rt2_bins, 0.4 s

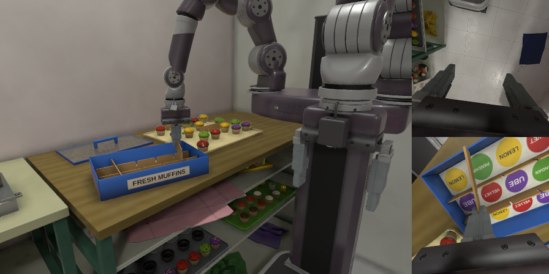R 320 -375 95, 0 -1 -100, 86 -51 0, 2. L 466 175 172, 0 0 -100, 0 100 0, 94. Base. Camera 849 275 358, -69 -66 -28, -69 72 -2

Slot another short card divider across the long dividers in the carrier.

0 128 128 119 129 129 169 254 128 128 128 128 128 128 0 128 128 128
